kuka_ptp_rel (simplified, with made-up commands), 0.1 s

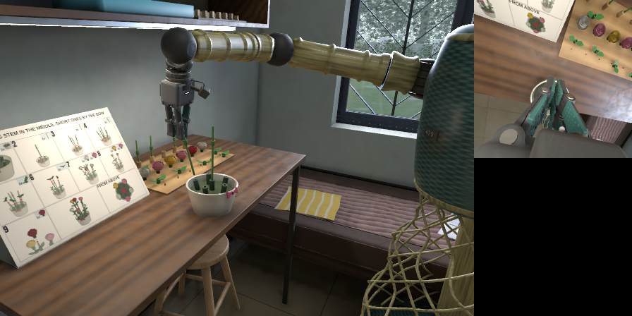R joints 100 24 85 76 -90 -97 85, 894 -86 231, 6 -17 -98, -56 -82 11, 4. Torso joints 611. Camera 839 855 493, -11 -93 -34, -99 11 2

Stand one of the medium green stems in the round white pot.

PTP_REL {A1 -0.12, A2 0.20, A3 -0.01, A4 0.26, A5 0.04, A6 0.31, A7 -0.14}
GRIP(0.0)
